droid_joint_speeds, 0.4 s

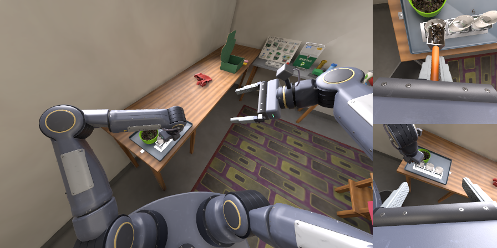R joints 0 -23 -13 106 27 70 84, 348 -229 434, 53 61 -59, 84 -43 33, 110. L joints 0 53 58 103 106 -87 117, 431 27 171, 28 18 -94, 54 -84 0, 13. Torso joints 485. Base. Camera 48 10 718, 64 -12 -76, -17 -98 2

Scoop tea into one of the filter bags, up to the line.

[0.00, 0.00, 0.00, 0.00, 0.00, 0.00, 0.00, 0.00, 0.38, 0.10, 0.27, -0.52, 0.52, -0.11, -0.70, 1.00, 0.000, 0.000, 0.000, 0.000]
